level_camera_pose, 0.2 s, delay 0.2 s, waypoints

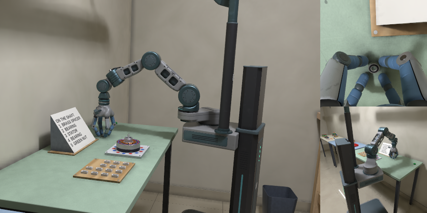R -292 435 1643, 0 100 1, -52 -1 86, 37, tips 0 -28 158, 28 0 157, 0 28 158, -28 0 157. Base. Camera 456, 1 16 99, 100 -5 0
R427609661500600501448499586037t500500500i500500500m500500500r500500500 B500500500

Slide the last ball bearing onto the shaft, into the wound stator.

R427609661500600501448499586023t500508500i493500500m500493500r507500500
